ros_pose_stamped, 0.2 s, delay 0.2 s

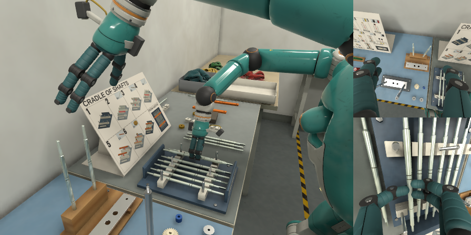R 506 51 41, 1 31 -95, -2 95 31, 2, tips 0 -14 129, 12 6 130, -12 5 130. L 614 406 410, 51 10 -86, 10 -99 -5, 126, tips 0 75 146, 12 -74 146, -12 -74 146. Base. Camera 314 739 554, 33 -84 -43, -93 -37 1
right_pose: {position: {x: 0.5055, y: 0.0506, z: 0.0408}, orientation: {x: -0.011, y: 0.988, z: 0.157, w: 0.004}}
right_gripper: {position: 0.0022}
right_thumb: {thumb_x: 0.0000, thumb_y: -0.0137, thumb_z: 0.1285}
right_index: {index_x: 0.0115, index_y: 0.0057, index_z: 0.1299}
right_middle: {middle_x: -0.0115, middle_y: 0.0054, middle_z: 0.1302}
left_pose: {position: {x: 0.6135, y: 0.4056, z: 0.4098}, orientation: {x: -0.963, y: -0.042, z: -0.264, w: 0.038}}
left_gripper: {position: 0.1261}
left_thumb: {thumb_x: 0.0000, thumb_y: 0.0753, thumb_z: 0.1455}
left_index: {index_x: 0.0115, index_y: -0.0739, index_z: 0.1462}
left_middle: {middle_x: -0.0115, middle_y: -0.0739, middle_z: 0.1464}
base: {forward: 0.0000, left: 0.0000, turn_left: 0.000}

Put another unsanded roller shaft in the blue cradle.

right_pose: {position: {x: 0.5059, y: 0.0508, z: 0.0246}, orientation: {x: -0.011, y: 0.988, z: 0.157, w: 0.006}}
right_gripper: {position: 0.0000}
right_thumb: {thumb_x: 0.0000, thumb_y: 0.0035, thumb_z: 0.1171}
right_index: {index_x: 0.0115, index_y: -0.0090, index_z: 0.1199}
right_middle: {middle_x: -0.0115, middle_y: -0.0103, middle_z: 0.1196}
left_pose: {position: {x: 0.6134, y: 0.4056, z: 0.4098}, orientation: {x: -0.963, y: -0.042, z: -0.264, w: 0.038}}
left_thumb: {thumb_x: 0.0000, thumb_y: 0.0747, thumb_z: 0.1455}
left_index: {index_x: 0.0115, index_y: -0.0738, index_z: 0.1463}
left_middle: {middle_x: -0.0115, middle_y: -0.0738, middle_z: 0.1465}
base: {forward: 0.0000, left: -0.0001, turn_left: 0.000}
